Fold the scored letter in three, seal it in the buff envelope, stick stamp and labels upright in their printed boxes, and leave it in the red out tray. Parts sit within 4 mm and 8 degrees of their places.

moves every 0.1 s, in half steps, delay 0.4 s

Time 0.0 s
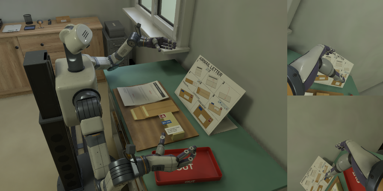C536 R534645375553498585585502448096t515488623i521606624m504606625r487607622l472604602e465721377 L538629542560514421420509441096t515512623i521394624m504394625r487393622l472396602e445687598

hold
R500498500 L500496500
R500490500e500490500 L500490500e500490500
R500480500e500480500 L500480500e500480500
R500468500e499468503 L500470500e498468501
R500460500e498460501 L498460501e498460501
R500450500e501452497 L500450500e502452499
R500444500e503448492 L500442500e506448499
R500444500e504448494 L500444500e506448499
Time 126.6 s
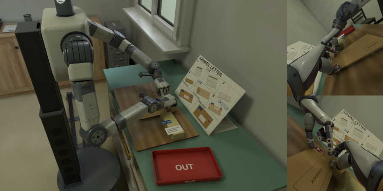C536 R546702494539587531567450555017t515532624i524564626m507564626r490540566l479539559e450673410 L534702509516588456470547583027t515471624i521404626m507456574r490460566l477462559e459638589

R500506500 L501502497i500506499
Rt501494501 L502504499
Rt501493501 Li500504499
L500504500i500502499
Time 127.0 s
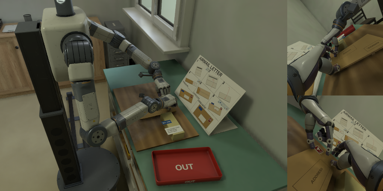C536 R546702494539587531567450555018t515532624i524564626m507564626r490540566l479539559e450673410 L534702508516588455470547583022t515471624i521413627m507456574r490460566l477462559e459638589

hold
Rt501493501 Lt500501500
Lt500502500
hold
Rt501492502 Lt500502500
L500500500497500499500
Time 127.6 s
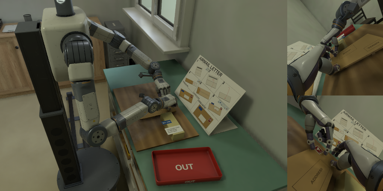C536 R546702494539587532567450555018t515531624i524564626m507564626r490540566l479539559e450673411 L534702508516588456470547583017t515470624i521419625m507456574r490460566l477462559e459638588

L500500500495500498500t500501500
L499498503492500497500
L499498503492502497500t501499500
L500498504489502496500t501500500
L500498504485500496500t500500501
Rt501492502 L499500507482500495500
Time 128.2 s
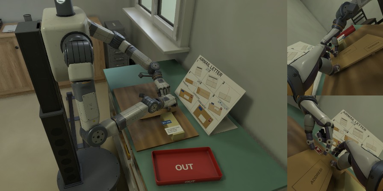C536 R546702494539587532567450555019t515531624i524564626m507564626r490540566l479539559e450673411 L534702508517587454470549582018t515471624i521419625m507456574r490460566l477462559e458639588

L499500507482500495500
Rt501491502 L499500507484500494500
Rt501491501 L500500504487500495500
L499504503489500496500
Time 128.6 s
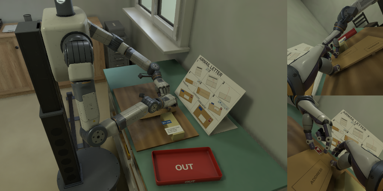C536 R546702494539587532567450554019t515530624i524564626m507564626r490540566l479539559e450673411 L534701508519582447472557577018t516471624i521419625m507456574r490460566l477462559e456642587

L500504500
L500504500497500499500
hold
Lt500502499
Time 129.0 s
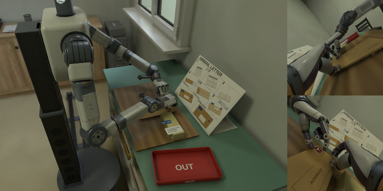C536 R546702494539587532567450555019t515530624i524564626m507564626r490540566l479539559e450673411 L534701509522575438475566571018t515471625i521419625m507456574r490460566l477462559e452648585

Rt501491501
Lt499503499
L501498502t499503500
Rt500491502 L500496504t500501500
L501494508t500499500
L506496513t500499501
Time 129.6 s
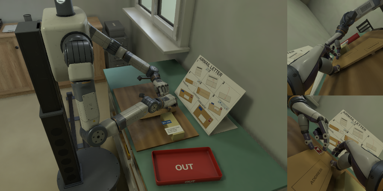C536 R547702494539587532567450555019t515530624i524564626m507564626r490540566l479539559e450673411 L534701509523574437475567570019t515471624i521419625m507456574r490460566l477462559e452648584

L511498515t500499501
L513502516
L518502512t500499500
L520504511
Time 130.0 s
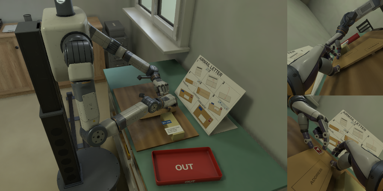C536 R546702494539586532567450554020t515529624i524564626m507564626r490540566l479539559e450673411 L534701510523574437475567570019t515472624i521419625m507456574r490460566l477462559e452648585

L518502507
L514504503
hold
L506502498
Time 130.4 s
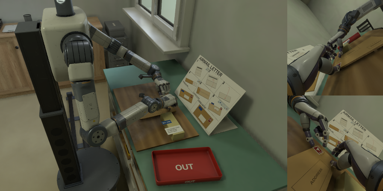C536 R546702494539587532567450554020t515529624i524564626m507564626r490540566l479539559e450673411 L537701513523574437475567570019t515471624i521419625m507456574r490460566l477462559e454647584

L504502498
hold
L501500497
L501500497
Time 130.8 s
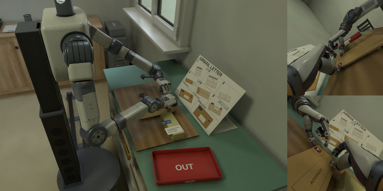C536 R546702494539587532567450554020t515529624i524564626m507564626r490540566l479539559e450673411 L539701513523574437475567570018t515471624i521419625m507456574r490460566l477462559e455647582

Rt500492501 L503500497
hold
L503500497
hold
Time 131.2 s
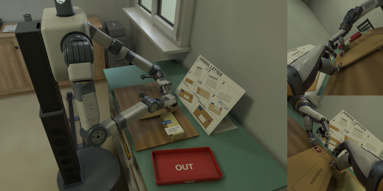C536 R546702494539587532567450554020t515529624i524564626m507564626r490540566l479539559e450673411 L539701513523574437475567570018t515471624i521419625m507456574r490460566l477462559e456647582

L501502497
L501502497
hold
Rt499493502 L501500497
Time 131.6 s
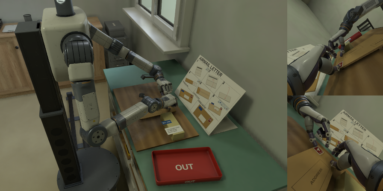C536 R546702494539587532567450554020t515529624i524564626m507564626r490540566l479539559e450673411 L539701512523574437475567570018t515471624i521419625m507456574r490460566l477462559e456647581

Lt500501500
Rt499493501
hold
hold
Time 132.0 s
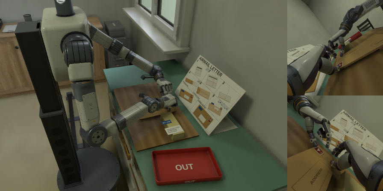C536 R546702494539587532567450554020t515530624i524564626m507564626r490540566l479539559e450673411 L539701512523574437475567570018t515471624i521419625m507456574r490460566l477462559e456647581

Rt500493501
L502502499
L501502497
L503500497t500499500
hold
L501500497
hold
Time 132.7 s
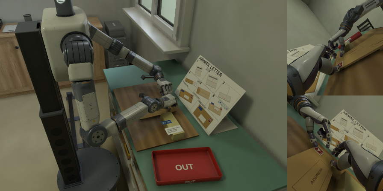C536 R546702494539587532567450555019t515530624i524564626m507564626r490540566l479539559e450673411 L539701512523574437475567570019t515471624i521419625m507456574r490460566l477462559e456647581

Lt500501500
hold
hold
L501502502
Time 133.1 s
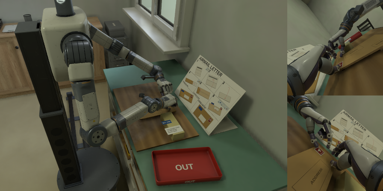C536 R546702494539587532567450555019t515530624i524564626m507564626r490540566l479539559e450673411 L539701511523574437475567570018t515471624i521419625m507456574r490460566l477462559e456647581

L502500504
L501496502
L503492497
L504492485
L507496477
L507502477
L506506484
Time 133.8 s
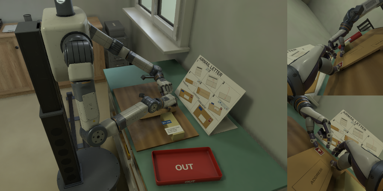C536 R546702494539587532567450554019t515530624i524564626m507564626r490540566l479539559e450673411 L539701511523574437475567570018t515471624i521419625m507456574r490460566l477462559e456647581

Rt500494502 L506506493
L503506497
L502506499
Rt500494501 L500506500
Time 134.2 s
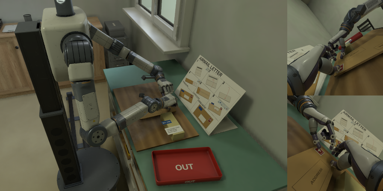C536 R546702494539587532567450555019t515530624i524564626m507564626r490540566l479539559e450673411 L540700508523574437475567570019t515471624i521419625m507456574r490460566l477462559e457647579

L499506503
L500506504
L500508504t500501501
Rt500493501 Lt500503501
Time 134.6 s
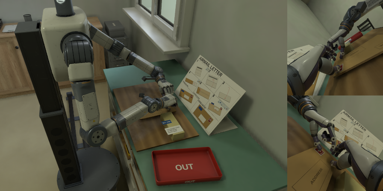C536 R546702494539587532567450555019t515530625i524564626m507564626r490540566l479539559e450673411 L541701507523574437475567570019t515471624i521419625m507456574r490460566l477462559e458647578

L501506502t500505502
Lt500507502
Lt499509502
Lt499512501
